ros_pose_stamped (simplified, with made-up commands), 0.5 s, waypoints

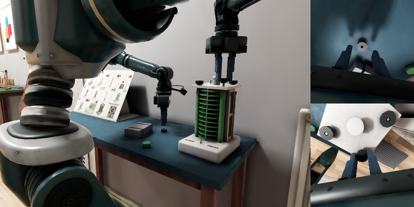R 393 -217 254, 0 0 -100, 79 -61 0, 24. L 420 68 51, -1 0 -100, -78 -62 1, 46. Base. Camera -184 -521 285, 67 72 -18, 73 -68 0
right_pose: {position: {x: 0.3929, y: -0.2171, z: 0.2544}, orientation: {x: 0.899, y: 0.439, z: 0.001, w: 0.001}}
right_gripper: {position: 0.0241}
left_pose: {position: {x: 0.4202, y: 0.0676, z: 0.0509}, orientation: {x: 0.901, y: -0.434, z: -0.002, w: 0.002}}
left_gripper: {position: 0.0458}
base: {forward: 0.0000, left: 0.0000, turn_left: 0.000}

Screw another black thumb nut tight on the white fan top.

right_pose: {position: {x: 0.3930, y: -0.2171, z: 0.2442}, orientation: {x: 0.899, y: 0.438, z: 0.001, w: 0.000}}
right_gripper: {position: 0.0005}
base: {forward: 0.0000, left: -0.0002, turn_left: 0.000}
